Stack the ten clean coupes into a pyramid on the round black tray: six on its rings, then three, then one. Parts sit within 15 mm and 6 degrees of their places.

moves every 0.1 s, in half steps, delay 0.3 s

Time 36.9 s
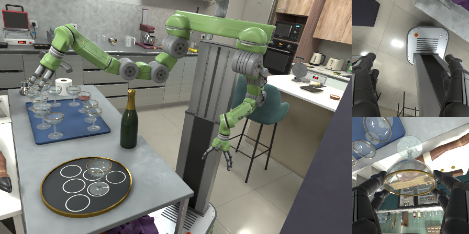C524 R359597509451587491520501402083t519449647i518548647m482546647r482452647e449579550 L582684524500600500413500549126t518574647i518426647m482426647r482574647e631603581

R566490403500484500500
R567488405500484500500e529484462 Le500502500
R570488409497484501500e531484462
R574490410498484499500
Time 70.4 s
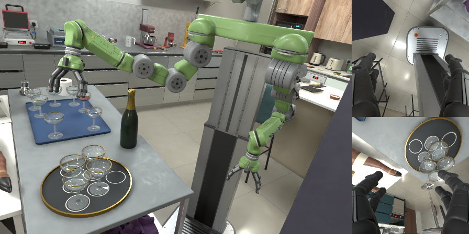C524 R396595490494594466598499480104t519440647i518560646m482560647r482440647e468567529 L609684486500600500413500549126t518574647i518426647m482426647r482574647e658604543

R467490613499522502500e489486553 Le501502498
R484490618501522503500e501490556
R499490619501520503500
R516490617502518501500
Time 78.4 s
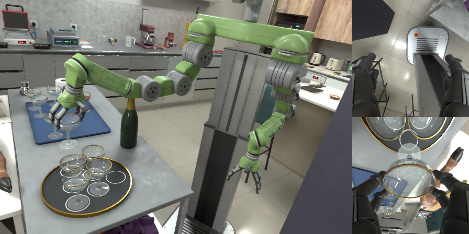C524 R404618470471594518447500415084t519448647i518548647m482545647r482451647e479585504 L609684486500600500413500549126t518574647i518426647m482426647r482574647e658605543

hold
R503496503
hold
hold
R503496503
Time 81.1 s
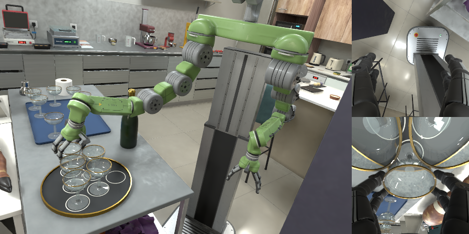C524 R404654471471594518447500415092t519444647i518552647m482550647r482447647e483601507 L609684486500600500413500549126t518574647i518426647m482426647r482574647e658605543

R498410506501494503500
R497396509503488503500
R492390516503482503500
R488388521503476503500
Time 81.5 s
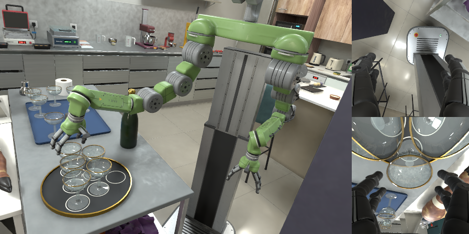C524 R404645471471594518447500415104t518440647i518560647m482560647r482440647e483599507 L609684486500600500413500549126t518574647i518426647m482426647r482574647e658605543

R485390524503470503500
R482392525502466505500
R481396529502464507500e491454518 Le502500501
R480400531502462507500
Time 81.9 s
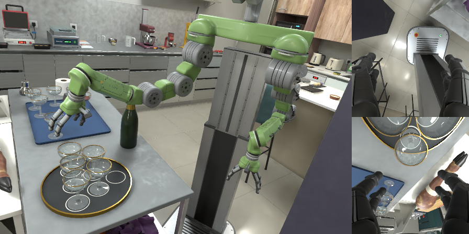C524 R402624474467593515458500409104t518440647i518560647m482560647r482440647e481592507 L609684486500600500413500549126t518574647i518426647m482426647r482574647e658605543

R481408529502462507500
R481410529502462507500
R481414529502464507500
R480416531501464509500
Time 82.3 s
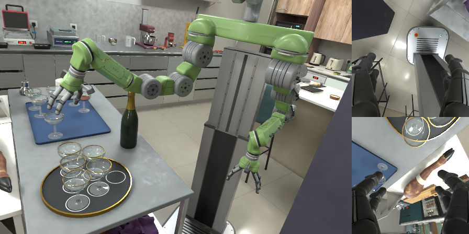C524 R398603479460591507482500402104t518440647i518560647m482560647r482440647e479584511 L609684486500600500413500549126t518574647i518426647m482426647r482574647e658605543

R481420529499464508500
R483424530498464506500
R484436526498468506500
R487456523498472506500
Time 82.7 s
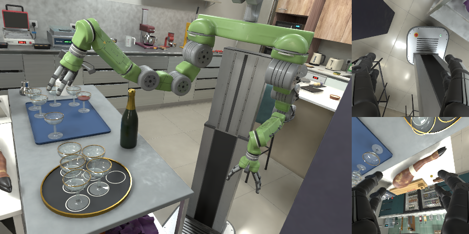C524 R393585484455589496508500400104t518440647i518560647m482560647r482440647e476576515 L609684486500600500413500549126t518574647i518426647m482426647r482574647e658605543

R493484514499482504500
R497502508499492502500
R501508503
hold
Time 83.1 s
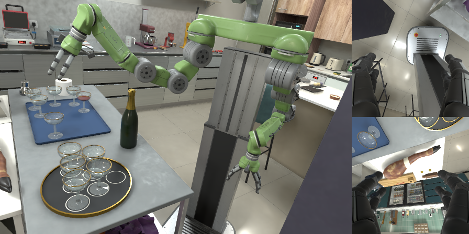C524 R389572489453587485531500405104t518440647i518560647m482560647r482440647e472569520 L609684486500600500413500549126t518574647i518426647m482426647r482574647e658605543

hold
hold
hold
hold
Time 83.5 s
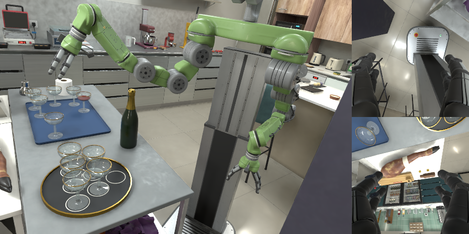C524 R388573490453587483535500406104t518440647i518560647m482560647r482440647e471570522 L609684486500600500413500549126t518574647i518426647m482426647r482574647e658605543

B499498500
B495490500
R502498501 B489479500
B483467500
B478457500
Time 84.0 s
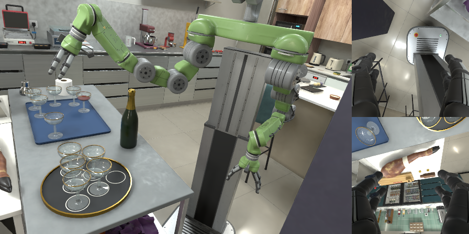C524 R388573490453587483534500406104t518440647i518560647m482560647r482440647e471570522 L609684486500600500413500549126t518574647i518426647m482426647r482574647e658605543

B474450499
B471445499
R499500502500498500500 B470443499
B471444500
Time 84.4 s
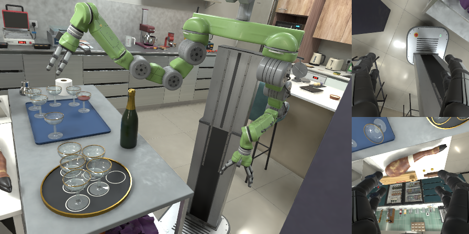C524 R380573503453587483534500406104t518440647i518560647m482560647r482440647e464570533 L601684499500600500413500549126t518574647i518426647m482426647r482574647e652605554

B473449500
B476454500
B480462500
B486472499
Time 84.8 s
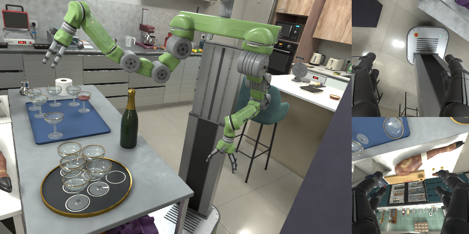C524 R365573527454587482535500406104t518440647i518560647m482560647r482440647e450570555 L585684522500600500413500550126t518574647i518426647m482426647r482574647e637605575

B491484499
hold
hold
hold
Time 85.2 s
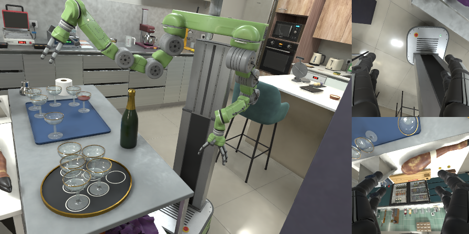C524 R356573541453587482535499406104t518440647i518560647m482560647r482440647e440570570 L576684536500600500413500550126t518574647i518426647m482426647r482574647e627605592

hold
hold
hold
hold
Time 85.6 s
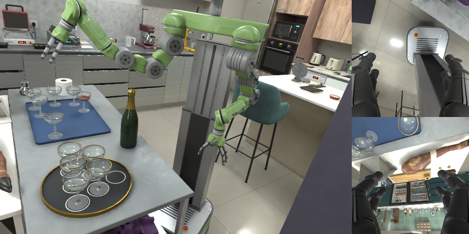C524 R357573540453587483535500406104t518440647i518560647m482560647r482440647e440570572 L577684535500600500413500550126t518574647i518426647m482426647r482574647e626605593

hold
hold
hold
R505508498
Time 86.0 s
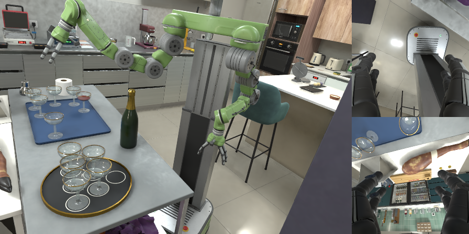C524 R356573541453587483535500406104t518440647i518560647m482560647r482440647e439570572 L576684536500600500413500550126t518574647i518426647m482426647r482574647e626605592

R502524501501498498500
R501550503501496496500
R501568503501496496500
R502594501502494494500
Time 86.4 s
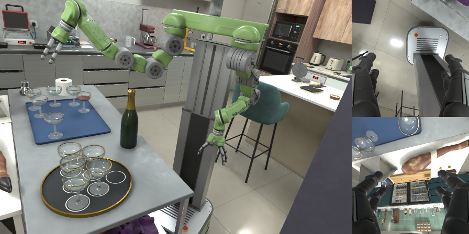C524 R356575540454587483535500406104t518440647i518560647m482560647r482440647e439570572 L577684536500600500413500550126t518574647i518426647m482426647r482574647e626605592

R503604499503492492500
R503612497505492493500
R503612497505492493500
R503614497503492492500
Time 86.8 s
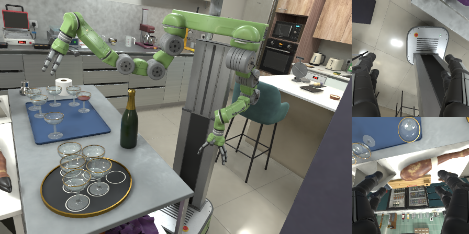C524 R356591541457589482539500408104t518440647i518560647m482560647r482440647e441579573 L577684536500600500413500550126t518574647i518426647m482426647r482574647e626605592

R503614499503492492500
R502612501502492494500
R502610501504492495500
R503600499504492495500
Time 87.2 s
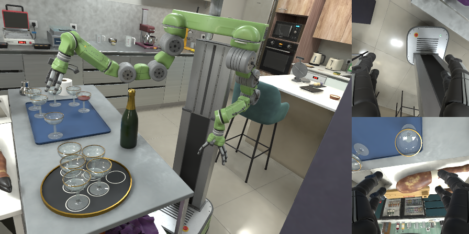C524 R356614540464592482544500410104t518440647i518560647m482560647r482440647e444590574 L577684536500600500413500550126t518574647i518426647m482426647r482574647e626605592

R503582497502494494500
R504558499501496496500
R504534501
R504516501
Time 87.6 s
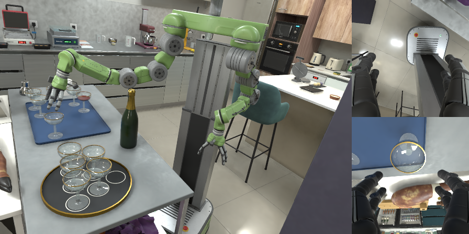C524 R356636540469593483549500413104t518440647i518560647m482560647r482440647e446598575 L577684536500600500413500550126t518574647i518426647m482426647r482574647e626605592

hold
hold
hold
R501514504
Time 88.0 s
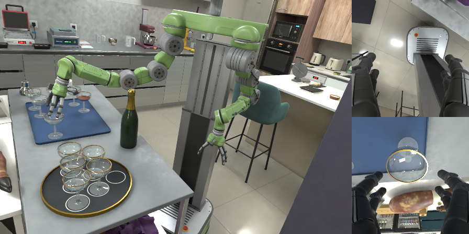C524 R357643540470594483550500413104t518440647i518560647m482560647r482440647e446601576 L577684536500600500413500550126t518574647i518426647m482426647r482574647e626605592

R502532507
R502544505
R503544503t500504500i500497500m500499500r500502500
R504536501t500509500i500492500m500493500r500508500
R502524501500498500500t500512500i500488500m500490500r500511500
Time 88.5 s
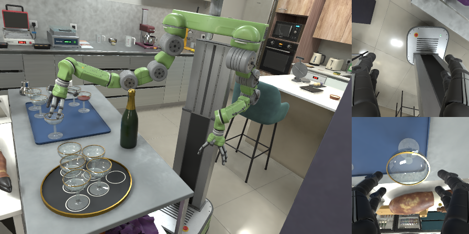C524 R357646540470594483550500413104t518440647i518560647m482560647r482440647e447602576 L577684536500600500413500550126t518574647i518426647m482426647r482574647e626605592

R502512501i500488500m500490500r500511500
Rt500494500i500495500m500490500r500509500
Ri500501500m500496500r500499500
Rt500497500i500496500r500503500
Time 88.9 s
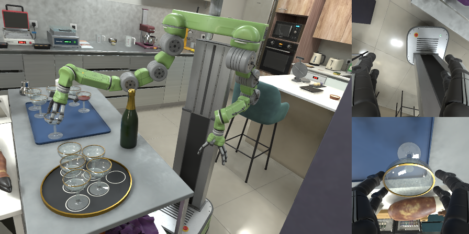C524 R357654541471594483550500414089t518448647i518553647m482554647r482447647e447604576 L577684536500600500413500550126t518574647i518426647m482426647r482574647e626605592

Rt500508500i500487500m500490500r500513500
R503496499t500515500i500479499m500482499r500522499
R503486499t500514500i500477499m500479498r500524498
R503470499r500525498
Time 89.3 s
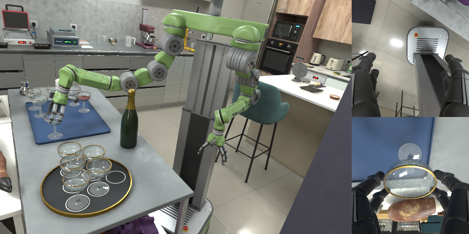C524 R357655541471594483551500414092t518443647i518551646m482548647r482449647e447604577 L577684536500600500413500550126t518574647i518426647m482426647r482574647e626605592

R502442501
R503418499m500482498
R505396491
R508384484
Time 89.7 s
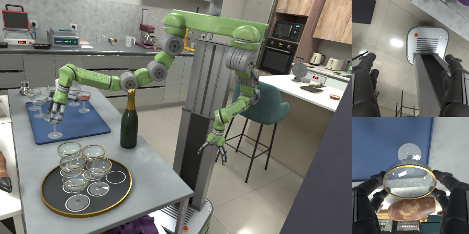C524 R357653540471594483551500414083t518449647i518548647m482545647r482450647e447604576 L577684536500600500413500550126t518574647i518426647m482426647r482574647e626605592

R512380473
R514382462
R519388449e486436467 Le502500501
R525396439e488436462
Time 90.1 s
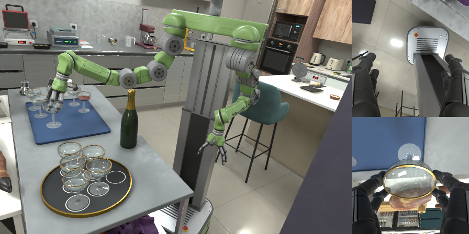C524 R357634539470594483551500414083t518449647i518548647m482545647r482450647e445598575 L577684536500600500413500550126t518574647i518426647m482426647r482574647e626605592

R531406426e497440456 Le498500499
R536414419
R544428414
R551436408
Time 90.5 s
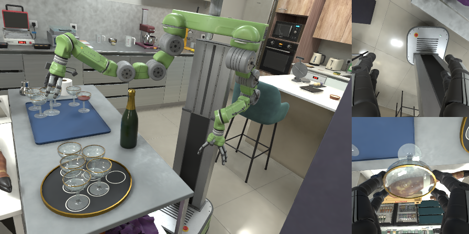C524 R360612529470594483551500414083t518449647i518548647m482545647r482450647e442586569 L577684536500600500413500550126t518574647i518426647m482426647r482574647e626605592

R560450407
R566458407
R575470410
R581478413
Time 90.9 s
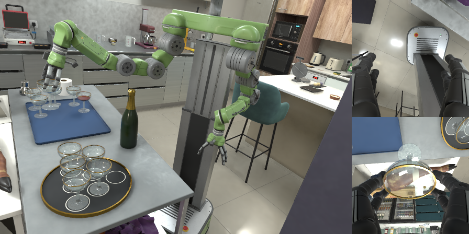C524 R368597512471594483551500414083t518449647i518548647m482545647r482450647e443576559 L577684536500600500413500550126t518574647i518426647m482426647r482574647e626605592

R587480419
R594482424
R599484434
R605484440
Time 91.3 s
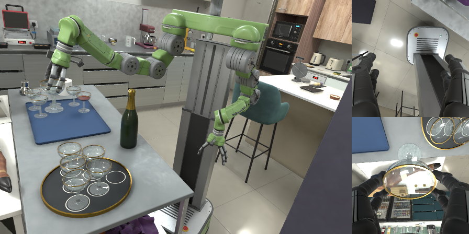C524 R382591493470594483550500414083t518449647i518548647m482545647r482450647e449572548 L577684536500600500413500550126t518574647i518426647m482426647r482574647e626605592

R608482450
R611484458
R615490465
R617496472e563498496 Le498502499
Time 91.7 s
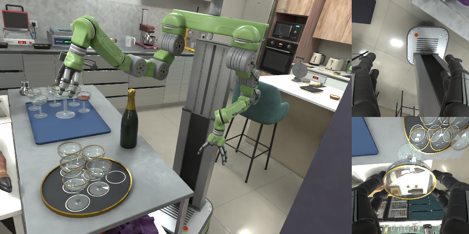C524 R402588478470594483550500414083t518449647i518548647m482545647r482450647e459571541 L577684536500600500413500550126t518574647i518426647m482426647r482574647e627605592

R616508479e566500507 Le500502500
R616520487e564510511
R611540494e558530517
R601558499
